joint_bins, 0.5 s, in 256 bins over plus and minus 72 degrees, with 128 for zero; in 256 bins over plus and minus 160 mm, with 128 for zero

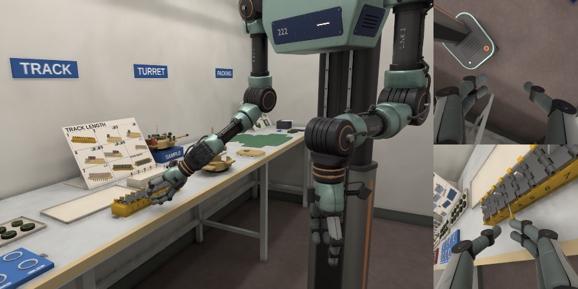R joints -14 5 76 -53 -32 -134, 430 -387 53, 60 -47 -64, -76 -10 -64, 13, tips 0 -16 145, 12 14 146, -12 15 147. L joints -13 -1 101 -1 -91 -131, 333 236 102, -4 0 -100, 65 76 -2, 62, tips 0 40 146, 12 -39 147, -12 -39 147. Torso joints 945. Base. Camera 861 568 441, -59 -78 -20, -80 61 -3

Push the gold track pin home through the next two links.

130 132 126 132 129 127 28 128 128 128 128 128 128 128 128 128 128 128 128 128 128 128 124 128 128 128 128 128 128 128 128 128 128 128 128 128
